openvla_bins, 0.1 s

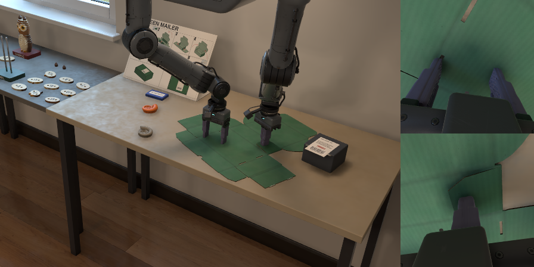R 243 31 1878, -5 87 50, 57 44 -70, 0. L 55 13 1908, -5 87 50, 84 31 -45, 70. Base. Camera 973, 5 -87 -50

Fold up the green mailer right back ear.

130 123 123 128 128 128 109 128 128 128 128 128 128 190 128 128 128
